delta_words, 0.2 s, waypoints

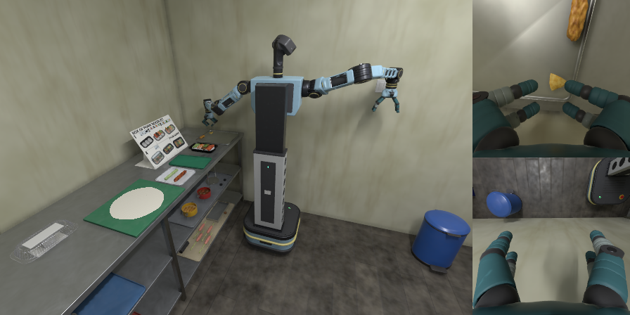R 941 442 1459, 0 100 0, -93 0 37, 112, tips 19 -66 131, 19 66 131, -19 66 131, -19 -66 131. L -275 696 2030, 1 100 -1, -95 2 31, 32, tips 19 24 109, 19 -24 109, -19 -24 109, -19 24 109. Base. Camera 1576, -2 45 89, 100 5 0

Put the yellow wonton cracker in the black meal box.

R right 0 tipaway 0 L left 1 down 36 away 25 tipaway 1 tipleft 1 close 1t500500500i500500500m500501500r500500500 B500500500
